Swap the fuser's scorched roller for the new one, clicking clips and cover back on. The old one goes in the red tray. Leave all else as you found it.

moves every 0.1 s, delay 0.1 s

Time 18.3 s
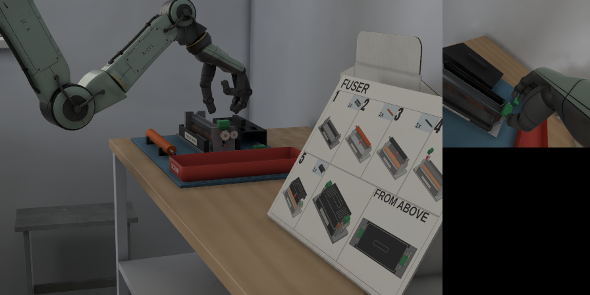C513 R499570668500600500595500532041t519526648i530586650m508587650r487548579e412561615

R500520500
R500514500500500500500
R499508500
hold
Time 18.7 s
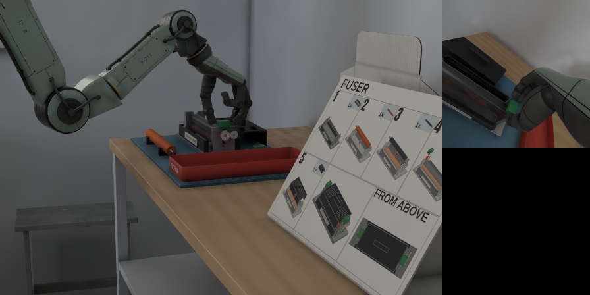C513 R499577668500600500595500532041t519526648i530586650m508587650r487548579e409563614

R500500500
hold
Rt500501500i500498500m500498500
Rt500504500i500495500m500494500
Rt500504500
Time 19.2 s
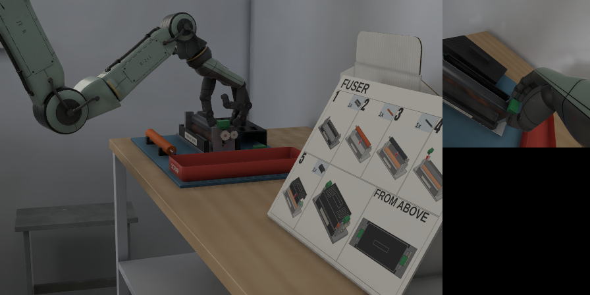C513 R499578668500600500595500532040t519526648i530586650m508586650r487548579e409563613

Rt500504500i500495500m500494500
Rt500504500i500495500m500494500
Ri500495500m500499499
Rt500504500i501500500m500500499
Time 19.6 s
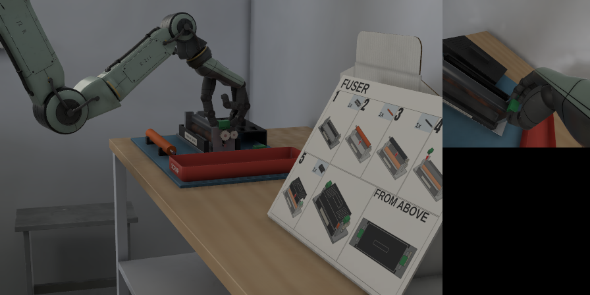C513 R499578668500600500595500532029t520532649i531580650m508579651r487548579e409563613

Rt500505499i500497499m500495498
Rt502518495i499490497m500488496r500500497
Rt503530489i497482494m499482493r500500496
R500498500t503533487i497481494m499481492
R500489500t503533487r500500497
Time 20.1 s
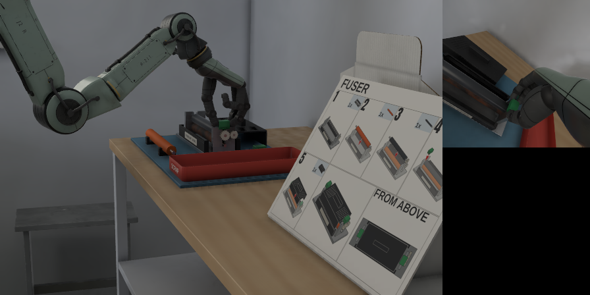C513 R499578668500600500595500532024t520535648i531578650m508578650r487549577e409563613

R499480499r500500497
R495476495r500500497
R490477489m499482493r500501497
R480488479r500501497
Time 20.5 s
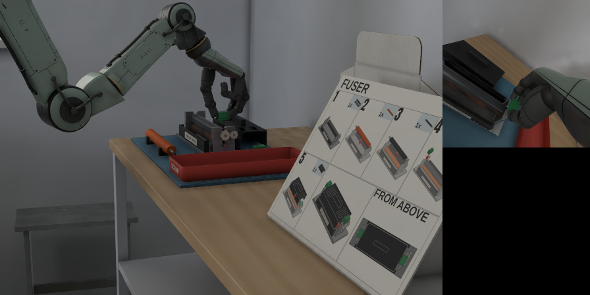C513 R498571667500600500595500532023t520535648i530578650m508578649r487549573e411562615

R472502471
R472517470i498481494r500501497
R475529474
R483539482
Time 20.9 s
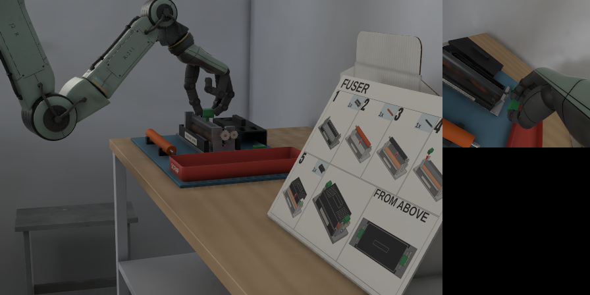C513 R487571656500600500595500532023t520535648i530578650m507578650r487550570e401566607

R491543490r500501499
R496539495
R498529498
R499519500
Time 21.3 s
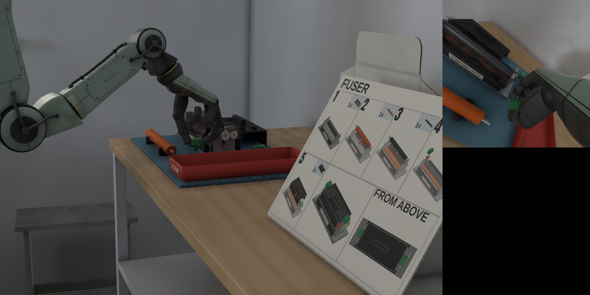C513 R482588651500600500595500532023t520535648i531577650m507577650r487551568e388570599

R500511500
R500505500
hold
hold
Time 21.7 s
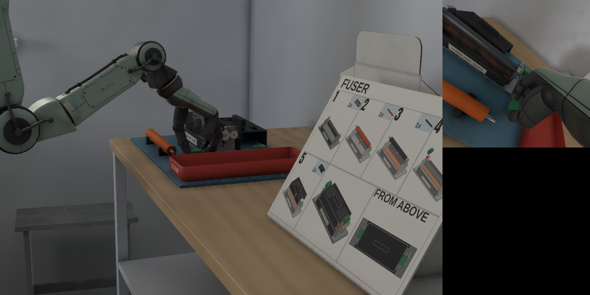C513 R482594651500600500595500532023t520535648i531577650m507577650r487551568e386570598

Rt502517495i499491497m500491497
R500500500t500499500i500499500m500499500
Ri500501500m500501500
hold
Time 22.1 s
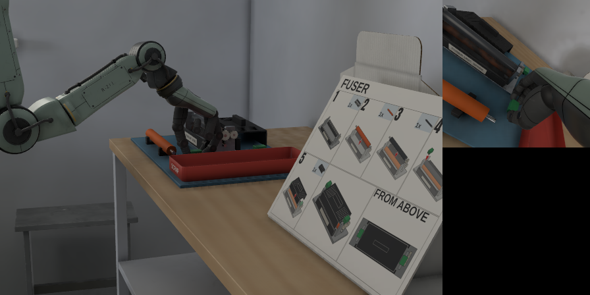C513 R482594651500600500595500532026t519532648i531578650m508578650r487551568e386570598

Rt500501500i500501500m500501500
Rt500500499i500501500m500501500
Rt500496500i500505500m500505500r500500501
R500497500t500495500i500505500m500506500r500498506
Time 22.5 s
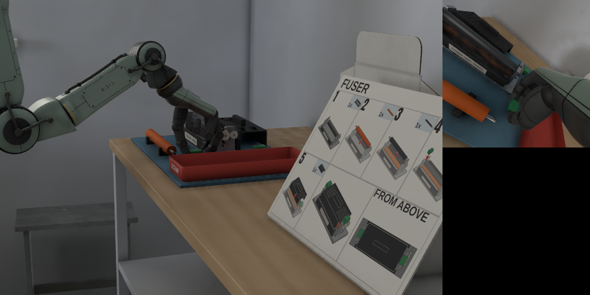C513 R482594651500600500595500532029t519532648i531580650m508580650r487551568e386570598

R500487500t500496501m500504500r500499506
R500475502t500499501r500499507
R501465510501500496500r500499506
R502461521503500492500t500501500m501499500r500499505
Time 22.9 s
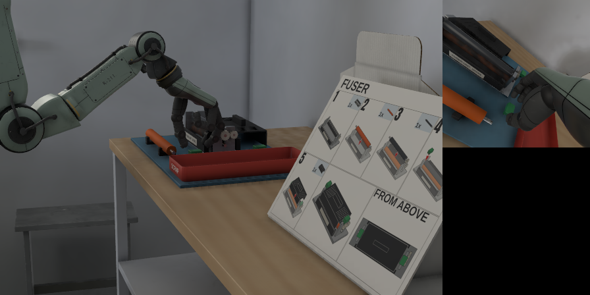C513 R482586652501600500595499532038t519527649i531584650m508585650r487550575e388570599

R502473533504500488500r500499503
R503487542505500485500
R503496549506500485500
R504500553505500487500
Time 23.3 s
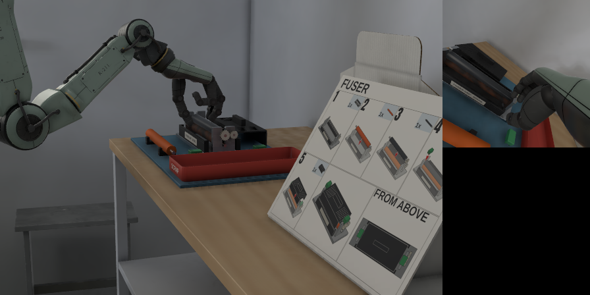C513 R484576668520598506593479531037t519528649i531584650m509584650r487548579e389569603

R505502554504499491500
R506503552503499495500
R505503542
R503502530501500499500
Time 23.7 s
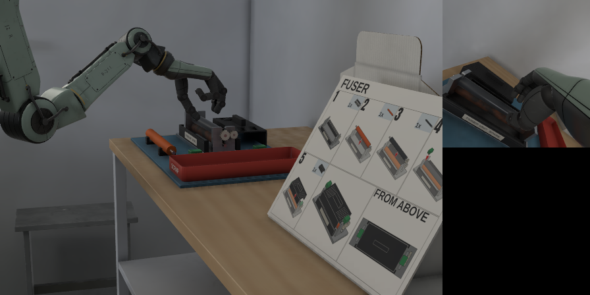C513 R488576691531594510590467530037t519528649i531584650m509584650r487548579e392568611

R502501516501500499500
hold
hold
hold
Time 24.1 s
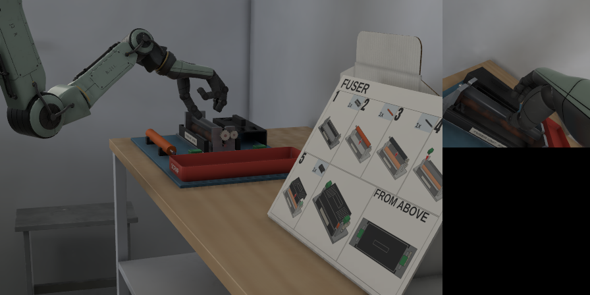C513 R489576697532594511589466530037t519528649i531584650m509584650r487548579e395566616

R500507500
R501514500
R501518499
R500517499
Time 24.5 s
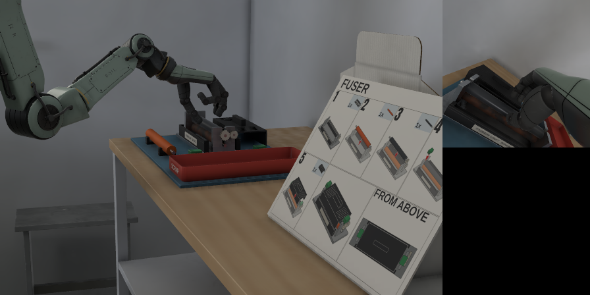C513 R489582697532594511589466530037t519528649i531584650m509584650r487548579e393567614

R500514500
R500510500
R500506500
hold
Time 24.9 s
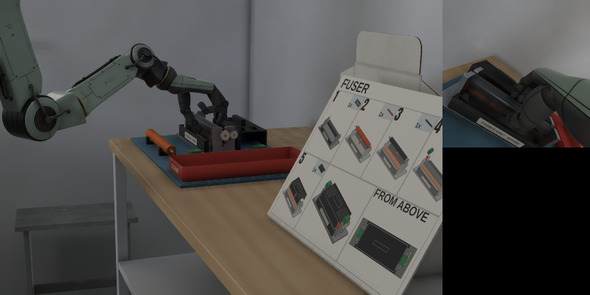C513 R489586697532594511589466530037t519528649i531584650m509584650r487548579e393567613

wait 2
Rt500504500i500496500m500496500
Rt500506500i500494500m500494500
Ri500494500m500494500
Rt500505500i500494500m500494500
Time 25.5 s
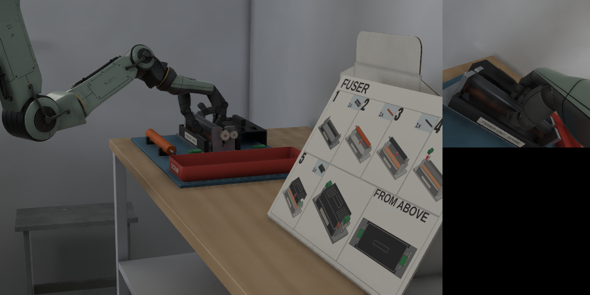C513 R489586697532594511589466530030t519531649i531581650m509580650r487548579e393567613

Rt500504500i500494500m500494500
Rt500500499i500494500m500499500
Rt501513496i499494498m499494497r500500499
Rt503527491i497488495m499487494r500500497
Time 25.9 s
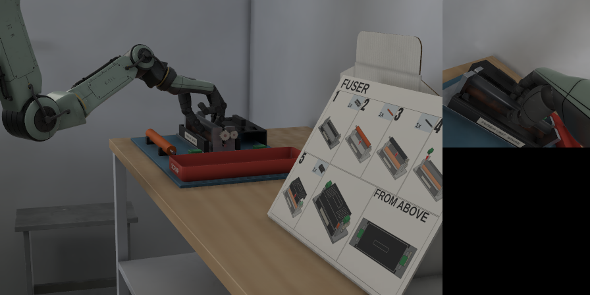C513 R489586697532594511589466530023t519533649i532576651m509576651r487548579e393567613

Rt504537486i497483493m499482492r500500496
Rt504535486m499483492r500500496
R499493500t504535486i497482494r500500497
R499482500m498482492r500500497
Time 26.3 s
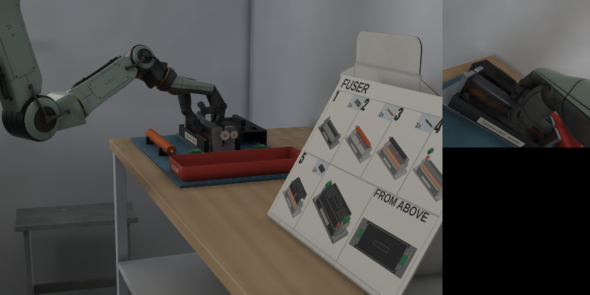C513 R489586697532594511589466530020t519536648i531575650m509575650r487548575e393567613

R500472500r500500497
R502466500r500501497
R510470499500500501500i498482493r500501497
R524483499499500504500
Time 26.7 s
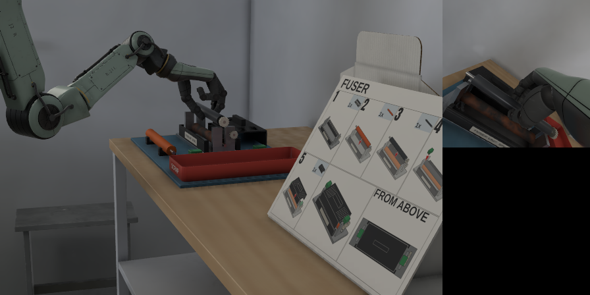C513 R490574697532594511589466530019t519536648i530575650m507575650r487549571e396565617

R538494499497500507500m500483492r500501498
R548498499497500508500
R553499498497500508500
R554499497497500509500r499502499
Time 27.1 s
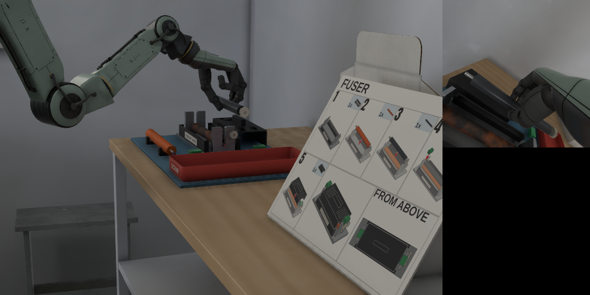C513 R504571696523597508592475531019t519536648i531575650m509575650r487550569e408560623

R552499497497500508500
R549501498497500507500
R545505498498500507500
R537511498499501506500
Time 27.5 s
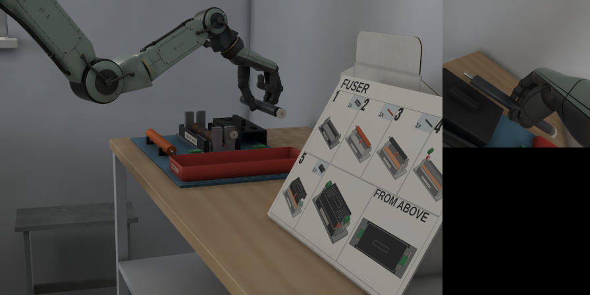C513 R527572694510599503594490532019t519536648i531575650m509575650r486552568e428547630

R531517498499501504500
R526525499499500503500
R519536500499500502500
R512543500499500501500
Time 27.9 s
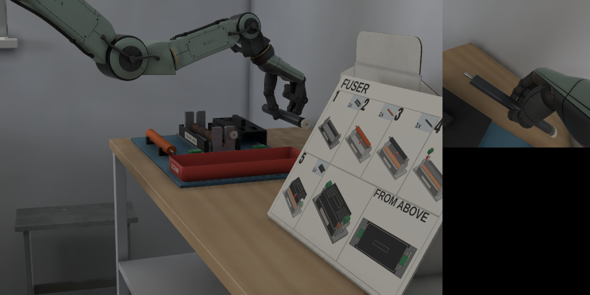C513 R541580693501600501595499532019t519536648i531575650m509575650r486552568e441535633

R505540500
R501531500
R499521500
R499511500
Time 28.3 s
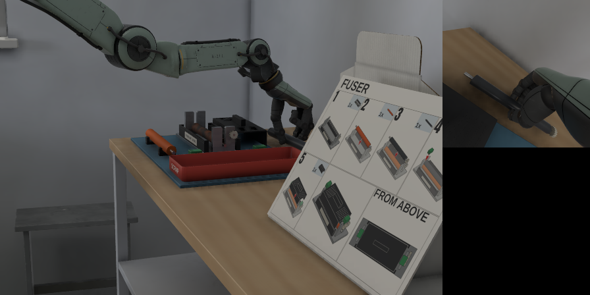C513 R544597693499600499595501532019t519536648i531575650m509575650r486552568e445530634

R499505500
hold
hold
Rt503523492i498489496m499488495
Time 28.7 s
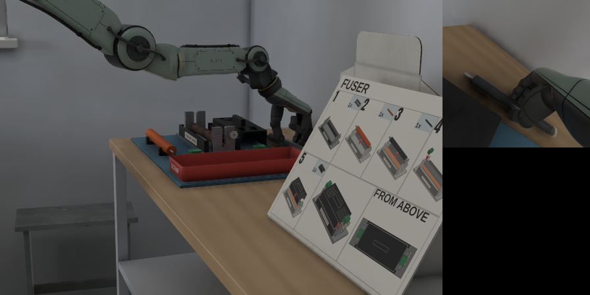C513 R544599693500600500595500532019t519536648i531575650m509575650r486552568e444531634

R500501500t501506499i500497499m500497499
Rt500499500i500501500m500501500
hold
Ri500501500m500501500
R499498500t500500499i500501500m500501500
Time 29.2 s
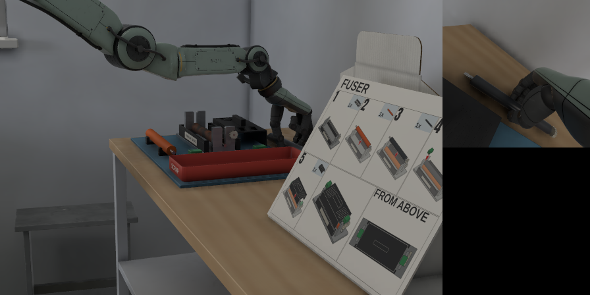C513 R544599693500600500595500532024t519534649i531576650m509576650r486552568e444531634

R498489500t500497500i500504500m500504500
R497479500501500499500t500494500i500507500m500507500r500498504
R493473500501500497500i500505500r501497507
R487472500501500496500t501498500m499503500r501497508
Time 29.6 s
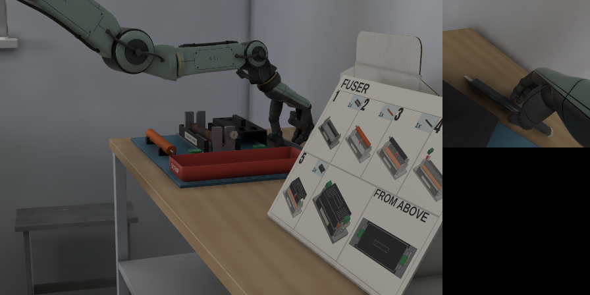C513 R544594693501600500595499532031t519531648i531581650m509581650r486551569e443533633

R483473501502500495500m499500500r500499506
R478480501503500493500r500500505
R472486501503500492500r500500503
R468490501503500491500
